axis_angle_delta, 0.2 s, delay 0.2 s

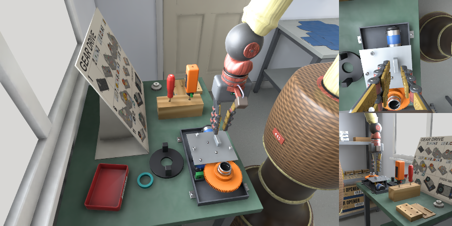R 432 -15 141, 0 -1 -100, -100 10 0, 22. Base. Camera 685 394 617, -15 -71 -69, -98 19 2

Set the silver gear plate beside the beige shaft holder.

position: -0.1 0.7 -0.8; rotation: 0.13 -0.05 0.99 2.8
base: 0.0 0.0 0.0
